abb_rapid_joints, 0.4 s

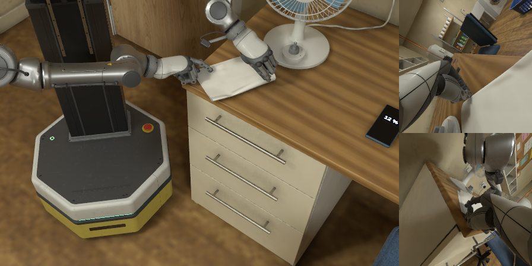R joints 34 -8 -92 74 -159 16 -168, 162 358 731, -1 44 -90, -6 90 44, 0, tips 27 85 102, 31 118 131, 5 44 70, -11 41 64. L joints -44 65 -28 114 -44 -62 104, 227 570 790, 7 46 -89, -87 -41 -27, 0, tips 18 -46 134, 18 -59 135, 7 -47 77, -11 -44 68. Torso joints 798. Camera 1208 252 1764, -63 8 -77, 13 99 -1
T_ROB_R: MoveAbsJ [34.3,-7.7,-92.0,74.0,-158.9,16.3,-167.7], vmax, fine, tool0;
T_ROB_R: g_MoveTo 0.0;
T_ROB_R: Set_thumb [27.2,85.2,101.9];
T_ROB_R: Set_index [30.9,118.5,130.9];
T_ROB_R: Set_middle [5.4,43.9,70.1];
T_ROB_R: Set_ring [-10.8,40.5,63.5];
T_ROB_L: MoveAbsJ [-43.7,64.7,-28.5,114.5,-43.9,-62.0,103.8], vmax, fine, tool0;
T_ROB_L: g_MoveTo 0.0;
T_ROB_L: Set_thumb [17.8,-46.1,134.3];
T_ROB_L: Set_index [17.7,-58.6,135.4];
T_ROB_L: Set_middle [6.9,-47.1,76.7];
T_ROB_L: Set_ring [-10.6,-43.6,68.0];
Set_torso [797.6];

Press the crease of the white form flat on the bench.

T_ROB_R: MoveAbsJ [34.3,-7.8,-92.2,73.4,-159.0,16.3,-167.7], vmax, fine, tool0;
T_ROB_R: Set_thumb [26.2,81.3,105.9];
T_ROB_R: Set_index [30.6,117.6,131.2];
T_ROB_R: Set_middle [5.8,43.4,70.0];
T_ROB_R: Set_ring [-10.7,40.4,63.7];
T_ROB_L: MoveAbsJ [-41.7,62.0,-29.6,110.2,-46.0,-60.3,104.5], vmax, fine, tool0;
T_ROB_L: g_MoveTo 0.3;
T_ROB_L: Set_thumb [19.9,-64.3,128.7];
T_ROB_L: Set_index [20.7,-42.8,129.7];
T_ROB_L: Set_middle [6.9,-47.1,71.8];
T_ROB_L: Set_ring [-10.6,-44.7,64.6];
